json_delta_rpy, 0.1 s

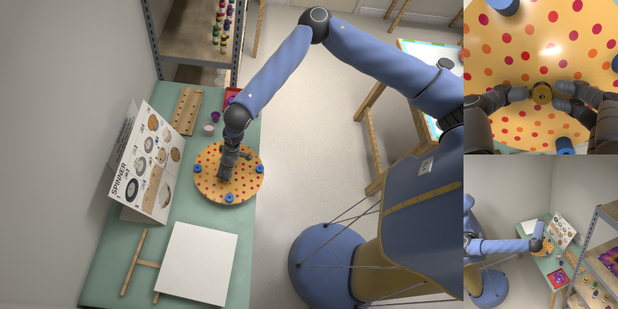R 756 7 66, 0 0 -100, 2 100 0, 37, tips 0 -30 158, 15 30 160, -15 29 160. Base. Camera 599 550 1114, 14 -50 -85, -93 -37 6

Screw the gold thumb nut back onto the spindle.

{"arm": {"position": {"x": 0.3, "y": 0.1, "z": 0.1}, "rotation": {"roll": 0.0, "pitch": 0.0, "yaw": 10.4}, "index": {"index_x": 0.0, "index_y": -1.0, "index_z": 0.1}}}
